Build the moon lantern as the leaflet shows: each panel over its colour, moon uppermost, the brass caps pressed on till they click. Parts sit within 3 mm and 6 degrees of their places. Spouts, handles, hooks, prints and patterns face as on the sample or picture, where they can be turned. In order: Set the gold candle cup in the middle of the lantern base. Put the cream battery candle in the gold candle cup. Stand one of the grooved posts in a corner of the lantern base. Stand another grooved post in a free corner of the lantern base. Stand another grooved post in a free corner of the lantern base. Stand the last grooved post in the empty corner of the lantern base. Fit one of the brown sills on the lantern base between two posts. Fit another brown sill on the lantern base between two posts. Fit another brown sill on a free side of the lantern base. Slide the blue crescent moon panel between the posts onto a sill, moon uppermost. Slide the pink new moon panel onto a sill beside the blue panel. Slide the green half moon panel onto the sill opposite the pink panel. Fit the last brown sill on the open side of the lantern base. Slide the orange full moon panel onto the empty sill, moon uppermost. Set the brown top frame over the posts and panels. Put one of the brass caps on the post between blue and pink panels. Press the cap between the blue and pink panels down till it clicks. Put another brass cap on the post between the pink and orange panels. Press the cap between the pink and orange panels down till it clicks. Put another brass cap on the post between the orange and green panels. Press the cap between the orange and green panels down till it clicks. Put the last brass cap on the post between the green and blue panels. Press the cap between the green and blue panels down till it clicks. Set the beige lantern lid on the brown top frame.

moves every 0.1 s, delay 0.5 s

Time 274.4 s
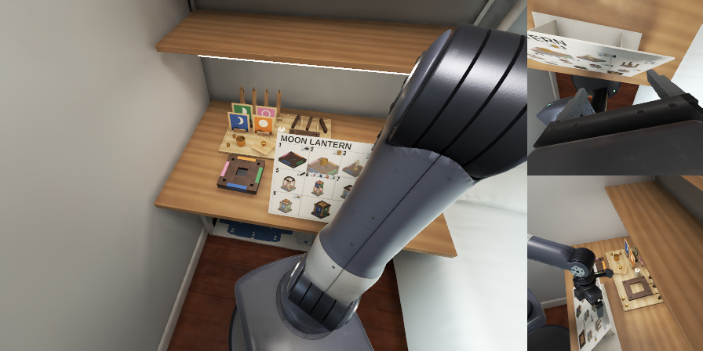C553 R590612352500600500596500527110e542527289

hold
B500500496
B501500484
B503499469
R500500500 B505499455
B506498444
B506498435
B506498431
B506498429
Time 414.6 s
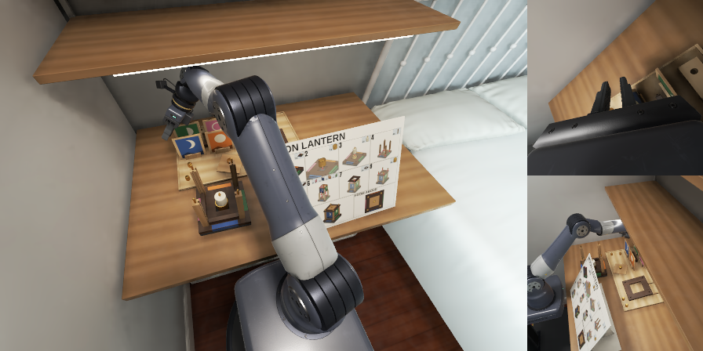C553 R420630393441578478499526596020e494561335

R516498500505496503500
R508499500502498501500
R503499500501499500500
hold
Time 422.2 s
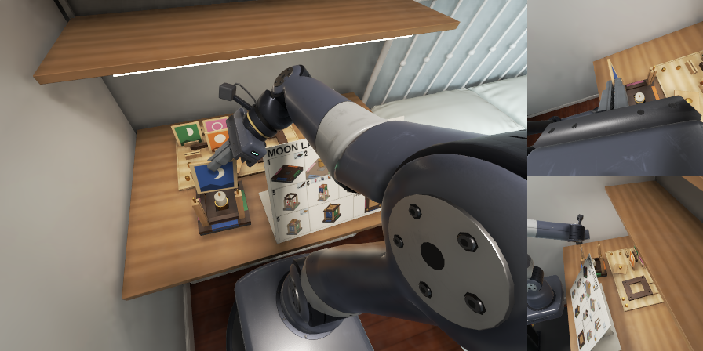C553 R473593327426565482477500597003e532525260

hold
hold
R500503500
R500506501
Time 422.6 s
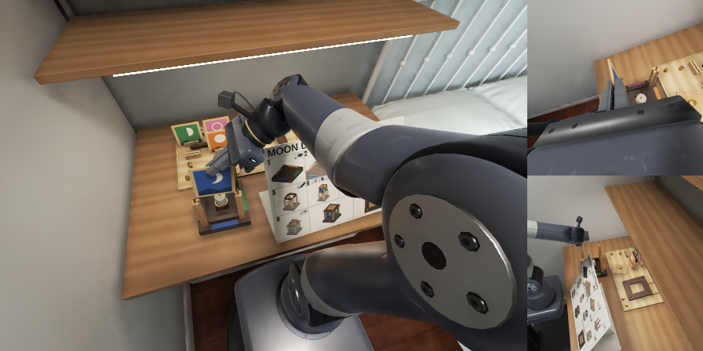C553 R472596326425564482477500597003e532525261

hold
R501503500
hold
hold
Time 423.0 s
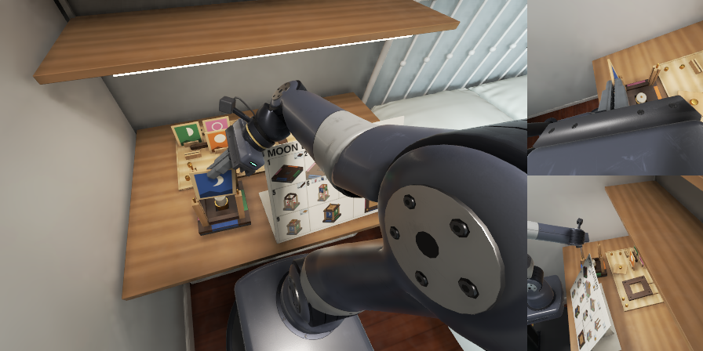C553 R472598326425564482477500597003e532525262

R500499500
R500497499
R500496499
hold
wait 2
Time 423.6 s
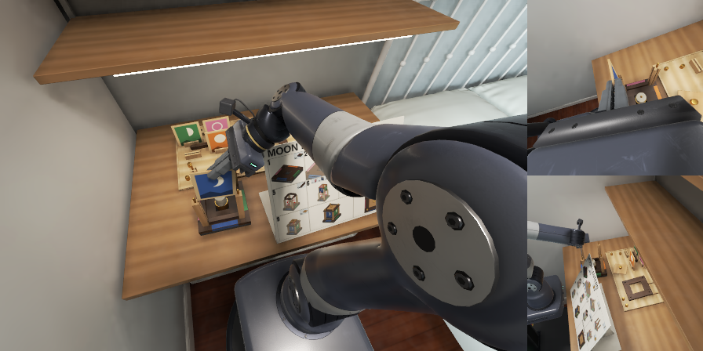C552 R472599326425564483477500597003e532524263

R501503501
R501506502
R501505501
hold
hold
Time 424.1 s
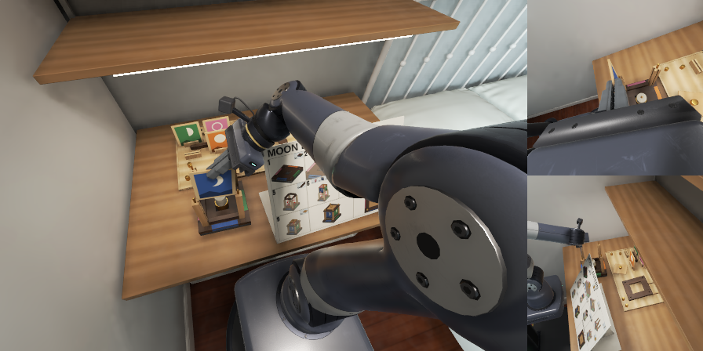C553 R472598326425564482477500597003e532525262

hold
R502500500
R503500500
hold
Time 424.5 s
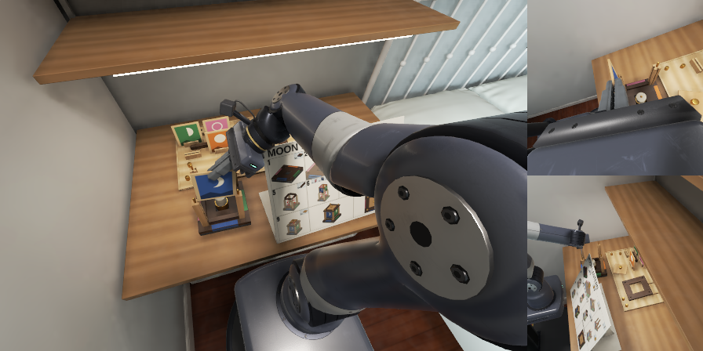C553 R472600326425564482477500597003e532524263

hold
hold
R501503500
R501506500
hold
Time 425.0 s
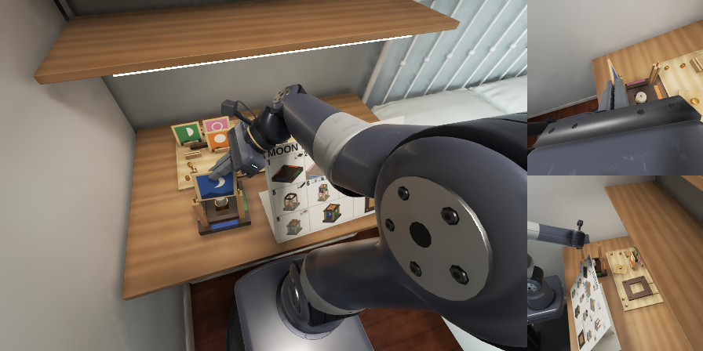C553 R472600326425564482477500597003e531524263

hold
R501500500
hold
R501501500500500499500
R498504500500500497500
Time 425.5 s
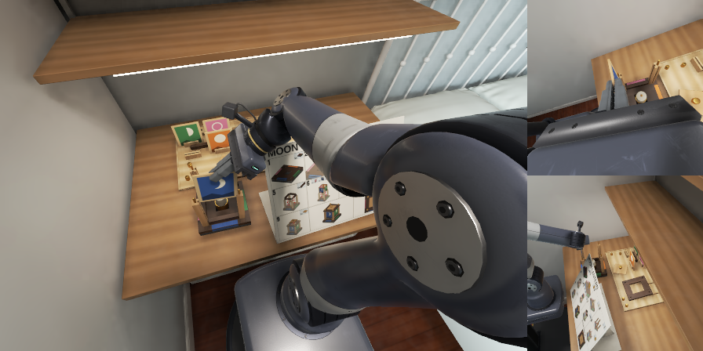C553 R472602326425564482477500597003e531524264

R496507500501500496500
R496507499501500496500
R497506499501500497500
R498507500501500498500
R499510500
R500515500
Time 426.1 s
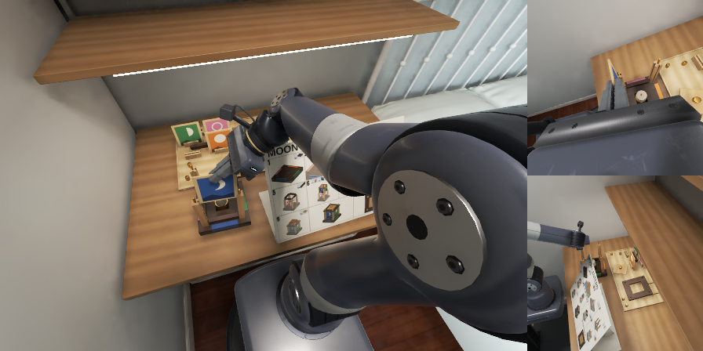C553 R472602326426565482477500597003e531524264

R500521501
R500529502
R500534502
R500531501500501499500
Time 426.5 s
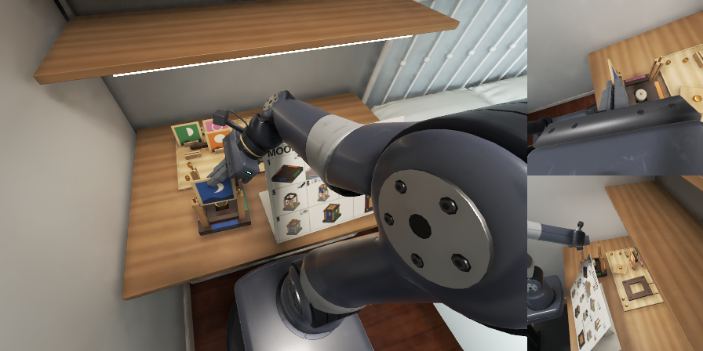C553 R470606326430569483477500597003e532524265

R500526501
R500518501
R500513501
hold
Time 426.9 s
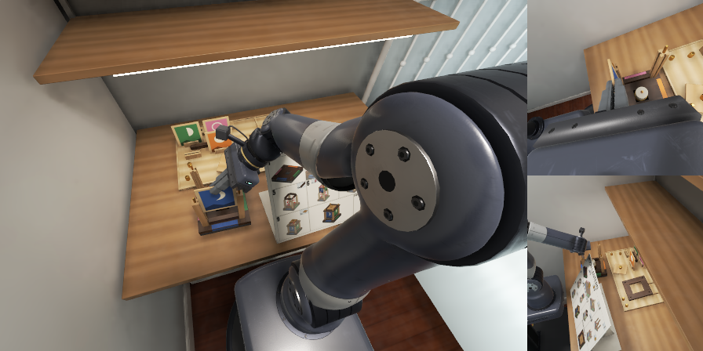C553 R470617326430569483477500597003e530524271

R501502500
R501501500
hold
R501501501500500500513
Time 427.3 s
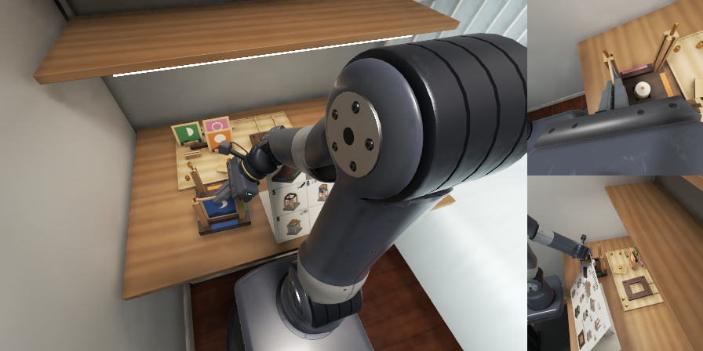C553 R470627326430569483477501597003e527525281

hold
hold
hold
hold
hold
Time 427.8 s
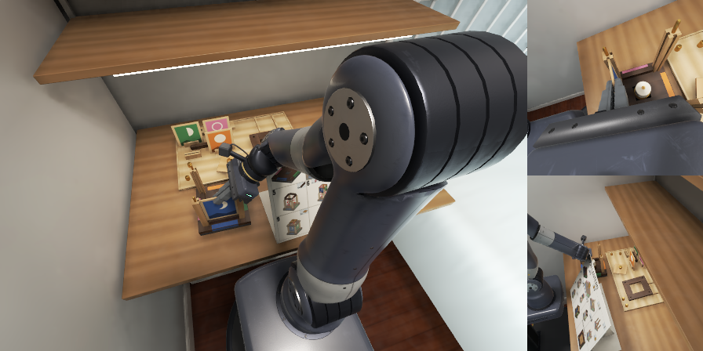C553 R470628326430569483477500597003e526525282

R505492501
R510485502
R513481503501501500500
R512479505501503500504
R506478509501507499500
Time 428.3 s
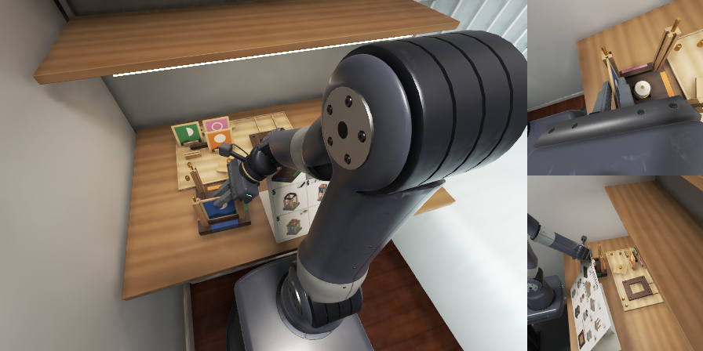C553 R470628326430569483477500597016e526525283

R497479515502511499500
R483482523503513498500
R472486529502514498500
R465491534500512499500
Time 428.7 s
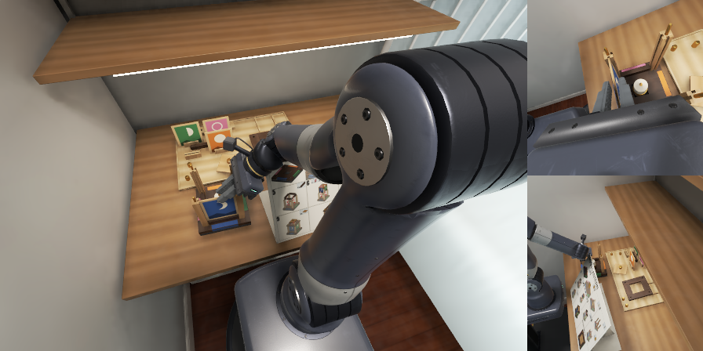C553 R473623327430570484478500598016e528524277

R465497537499508500500
R471502542499503500500
R479505545499498501500
R490509547499494502500
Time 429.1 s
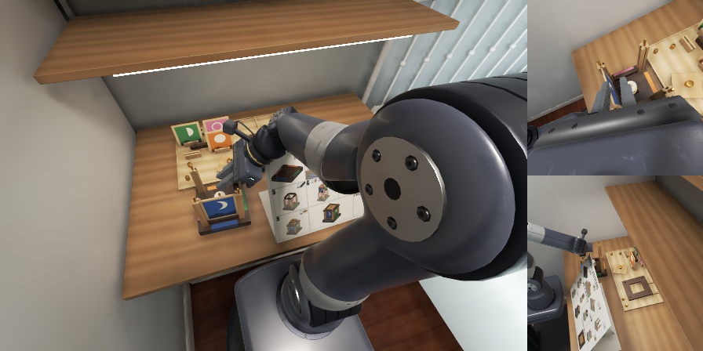C552 R472614334430571497492497600020e530524270

R499512548499493502500
R505513548500493502500
R507514547500493502500
R509515548500492502500
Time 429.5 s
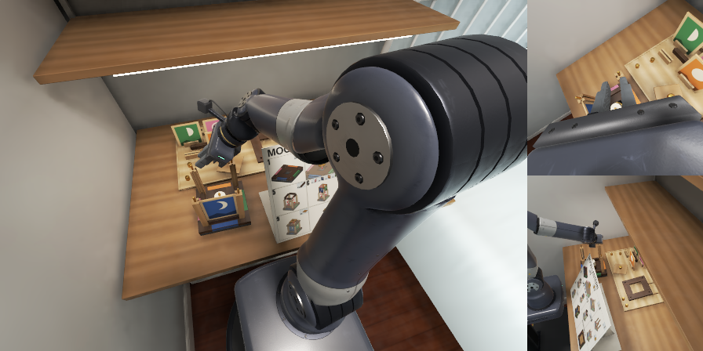C553 R459612347431572505504498600020e525525282

R509514547500492501500
R510513546500493501500
R510512547501493501500
R508510548501494501500
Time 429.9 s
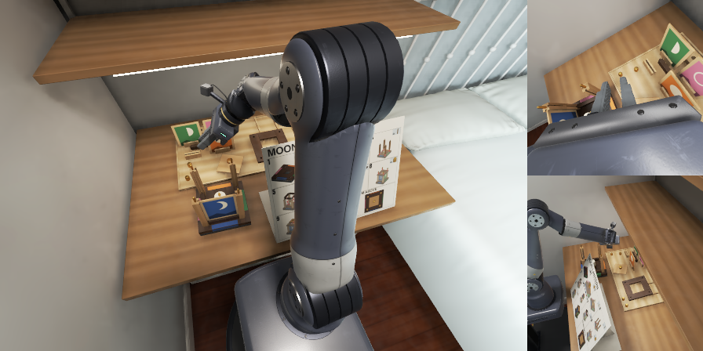C553 R456617371429571496494499600020e519531305

R506508549500496500500
R505506546500497499500
R503503540501498499500
R502502529501499499500
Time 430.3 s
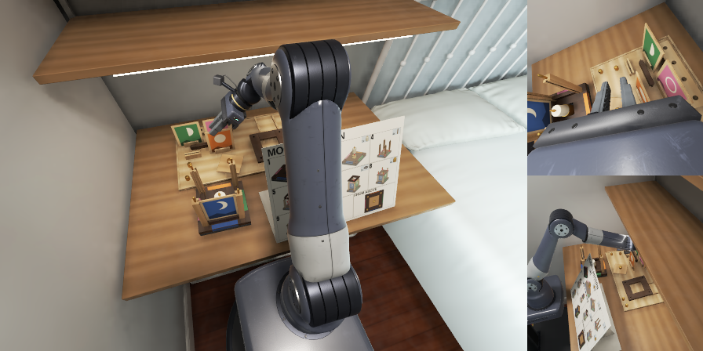C553 R460623392429569487482500598020e517544327

R502501519
R501499509500499500500
hold
R500499500
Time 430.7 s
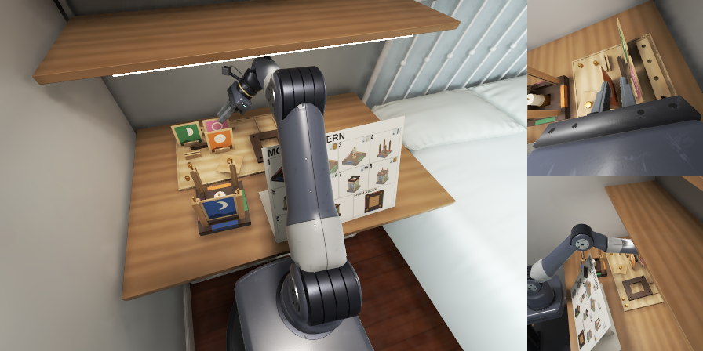C553 R463627413431570481475500597020e517562344

hold
R500500499
R496504497501500500500
R491508496
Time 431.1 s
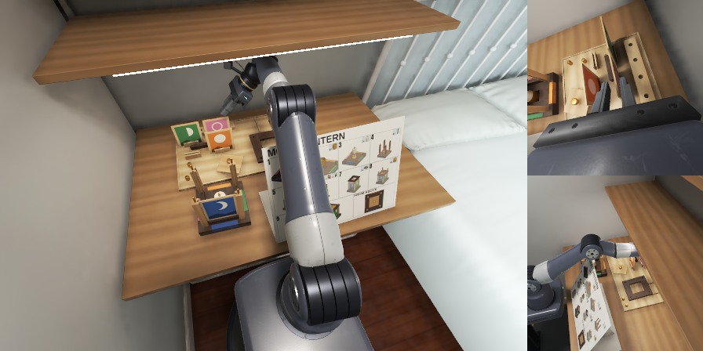C553 R464628422432571480473501596020e516574351

R486513494
R484516493
R486514494
R491510496
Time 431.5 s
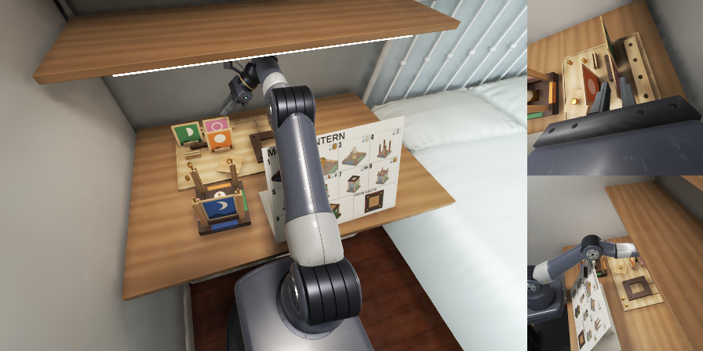C553 R464629422432571480473500596020e516575352

R495505497
hold
hold
R501499500501500500480
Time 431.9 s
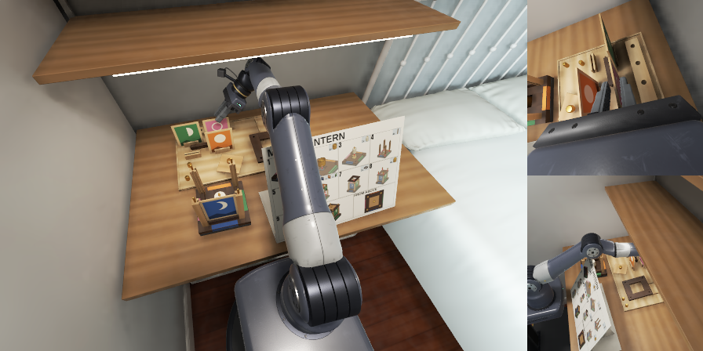C553 R457635420432571481472500596020e514574351

hold
hold
R501499499
hold
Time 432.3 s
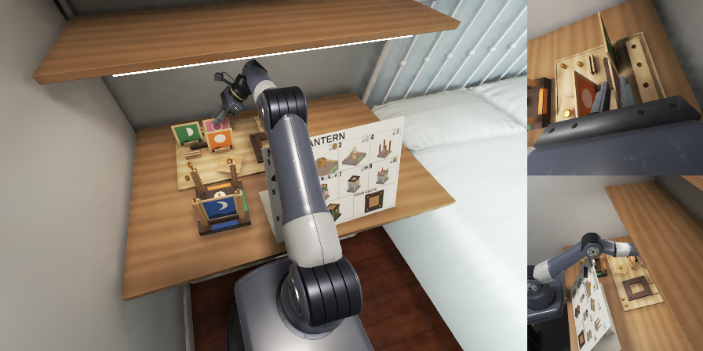C553 R455637420432571481472500596020e512575351

hold
hold
hold
hold
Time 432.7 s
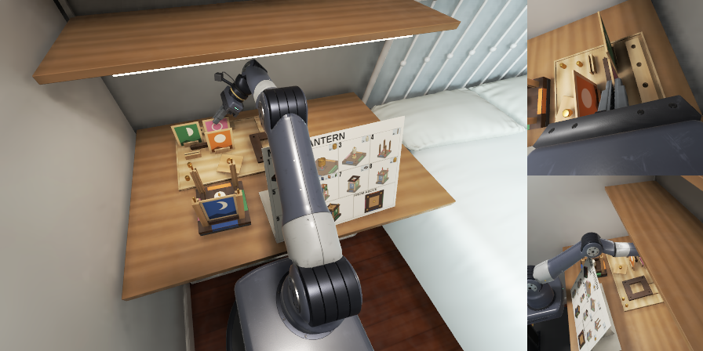C553 R455637420432571481472499596003e512575351

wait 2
R501490499
R500481499
R500479497
R497484494
R492487489500501501500
R484490482500502502500
R473489476500505504500
R464488473500508506500
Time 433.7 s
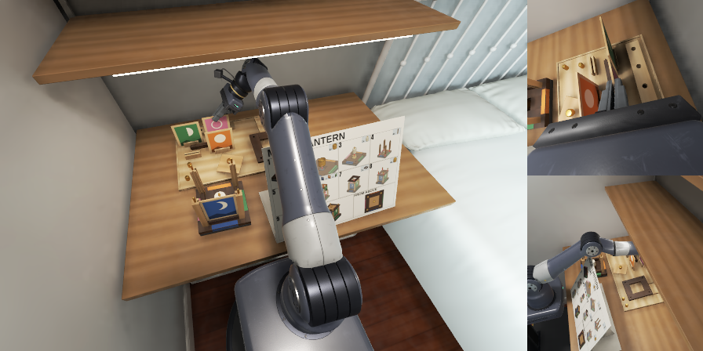C553 R456633420432571481473499596003e512573350

R459487472500510507500
R458486472501511507500
R461482473502513508500
R462476473503516508500
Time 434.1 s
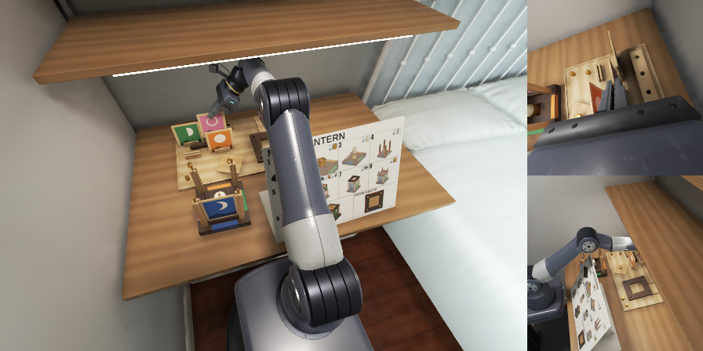C553 R451627415431570482474499597003e511566346

R465473474503517507500
R467473475504517507500
R468474476504517507500
R468472475505518506500
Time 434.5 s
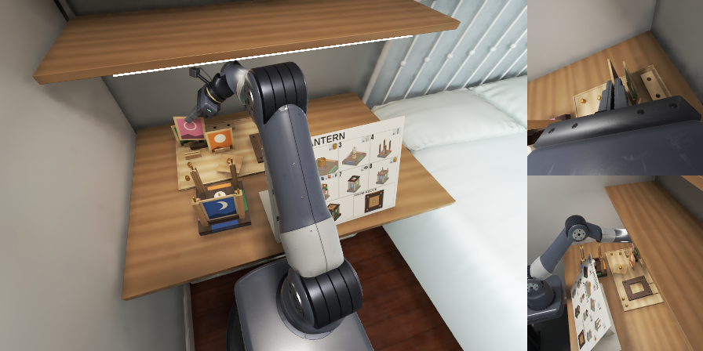C553 R434622404423563493488496599003e506554334

R474470477505518506500
R480468478505517506500
R489468478504517506500
R499469476503518506500
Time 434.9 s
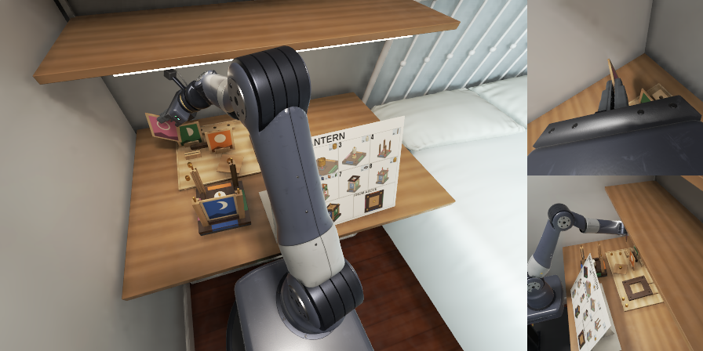C553 R417612393417553516514491599003e503542318

R512472474502519505500
R522474473501519503500
R530479472499518503500
R536484471497518503500
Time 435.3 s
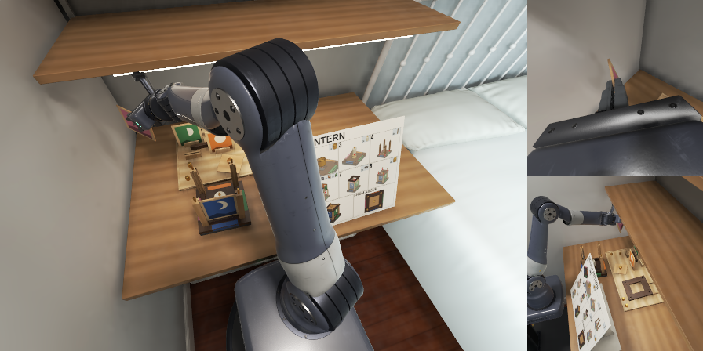C553 R405599382420544542541487590003e501534302

R540486471495518503500
R542491470492517502500
R544497469490516501500
R545502468490515499500
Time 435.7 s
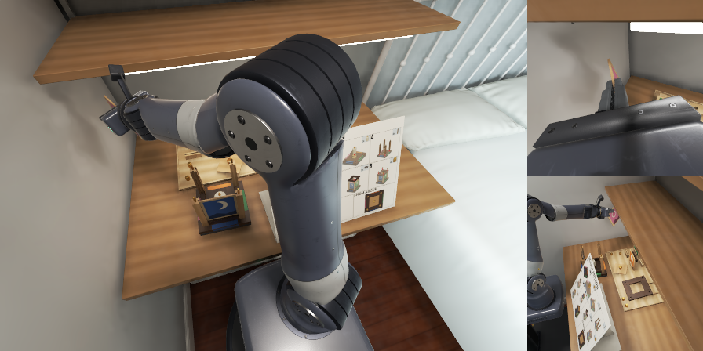C553 R408587371432536564565488575003e508528288

R544508467489513498500
R543512467489512497500
R544514467488511495500
R543515468488509495500
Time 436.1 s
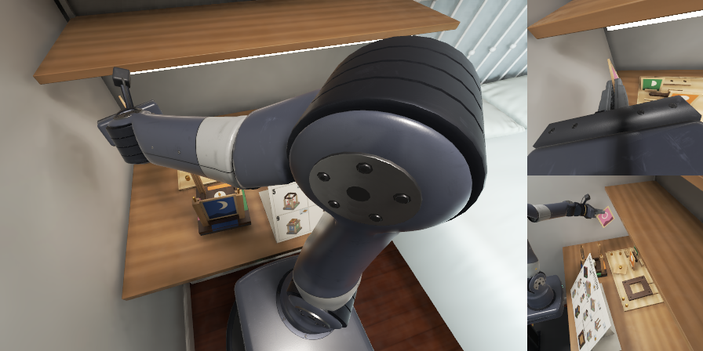C553 R425581358450539577583497556003e522524276

R540515469489508495500
R535513473490507495500
R526510480492505497500
R517507487494503498500
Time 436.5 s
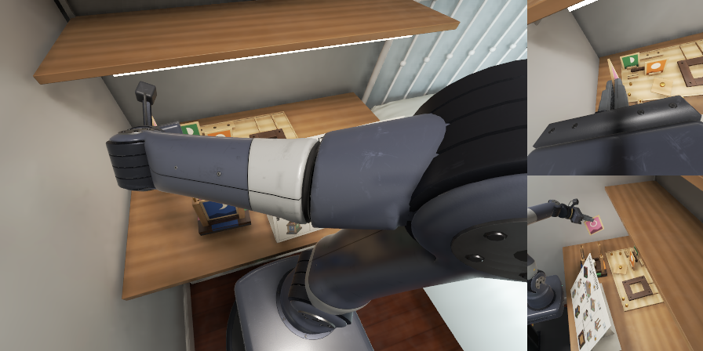C553 R444584343467553578593502538003e537524269

R508503494497502499500
hold
hold
hold
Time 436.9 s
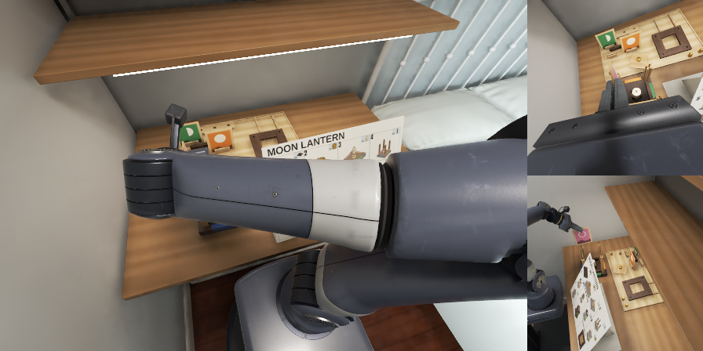C552 R461591329480567572597501526003e550526266

hold
hold
R500500502
hold
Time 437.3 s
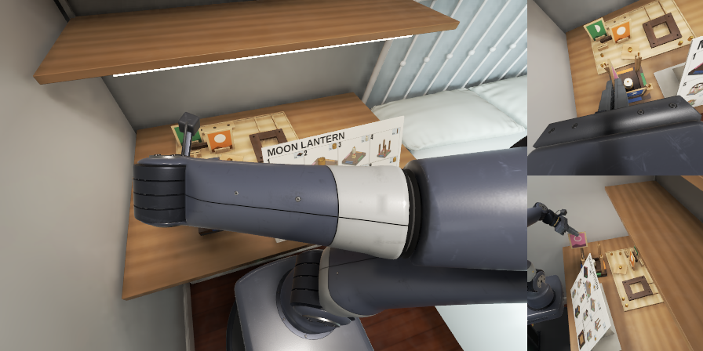C553 R466593325484571568597500523003e554527266

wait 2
R495500505501500500500
R489499511502500500500
R484499517503499500500
R481498519504499501500
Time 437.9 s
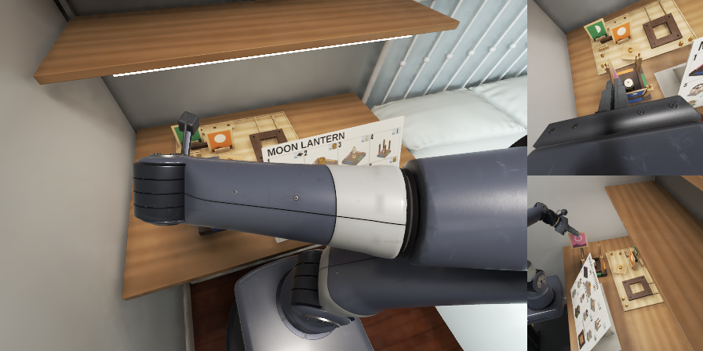C553 R465593326484571569597500523003e553527266

R483498518504499501500
R486498514503499501500
R491500510502499501500
R494502507
R497505503501500500500
